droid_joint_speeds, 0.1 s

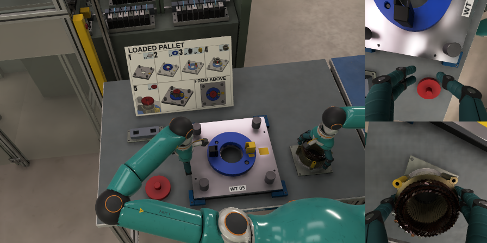R joints 102 67 -66 128 95 -90 59, 396 -138 54, 2 2 -100, 90 42 3, 107, tips 0 -63 145, 12 61 146, -12 61 146. L joints 108 107 -73 128 -72 88 -126, 374 339 114, 0 0 -100, -99 -13 0, 40, tips 0 29 145, 12 -28 146, -12 -28 147. Torso joints 405. Base. Camera -207 332 1233, 56 0 -83, -9 -99 -6

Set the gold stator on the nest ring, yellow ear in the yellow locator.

[0.00, 0.00, 0.00, 0.00, 0.00, 0.00, 0.00, 0.15, 0.000, 0.000, 0.000, 0.000, 0.000, 0.000, 0.000, 0.000, 0.000, -0.36, 0.58, -0.20, -0.08, -0.12, -0.37, -0.69, 0.68, 0.000, 0.000, 0.000, 0.000, 0.000, 0.000, 0.000, 0.000, 0.000, 0.000, 0.000, 0.000, 0.00]
